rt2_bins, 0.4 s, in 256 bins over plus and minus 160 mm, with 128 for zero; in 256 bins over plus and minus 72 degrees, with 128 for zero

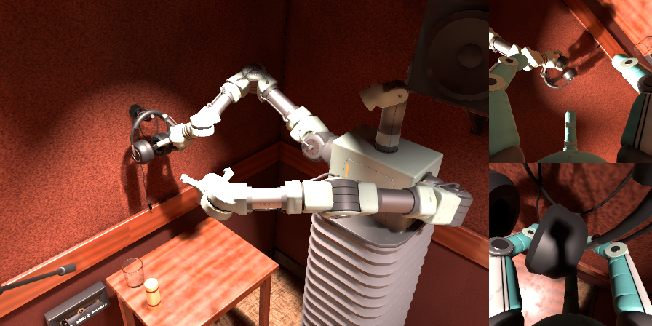R 315 -734 500, 13 -80 -59, -99 -6 -14, 43, tips 0 -49 148, 15 11 147, -16 12 147. L 470 -300 603, -44 -76 -47, 23 41 -88, 122, tips 0 69 146, 60 -35 146, -60 -34 146. Camera 1081 485 1333, -58 -60 -55, -72 70 0

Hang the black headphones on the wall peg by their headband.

0 128 129 128 128 128 128 176 128 97 134 138 145 132 123 142 129 128 128 128 128 128 128 35 128 128 128 128 128 128 128 128 128
